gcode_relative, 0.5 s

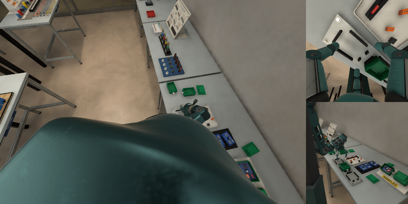R 422 -95 80, -1 -1 -100, -67 -74 1, 101, tips 0 -59 153, 51 30 152, -51 29 152. Base. Camera 87 24 859, 39 19 -90, 43 -90 0

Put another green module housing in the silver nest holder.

G91 G1 X0.3 Y0.0 Z0.0 A0.0 B0.0 C0.0 S101.6
M100 (base) 92.3 10.4 13.3
